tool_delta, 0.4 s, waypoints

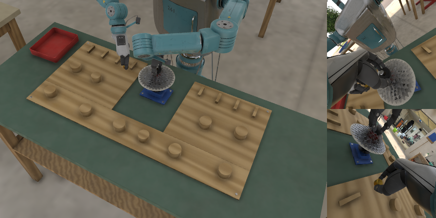R -148 887 937, 0 100 0, 13 0 -99, 8, tips 15 31 124, 15 63 125, 7 45 63. L -14 813 841, 1 100 1, -25 1 -97, 38, tips 16 -20 124, 24 -73 125, 6 -73 125. Base. Camera 960, 1 79 62, 100 -2 0

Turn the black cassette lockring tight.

R500500500500500500492t502517494i503483494m500500500 L500500500500498408505t500503500i500497500m500498500 B500500500
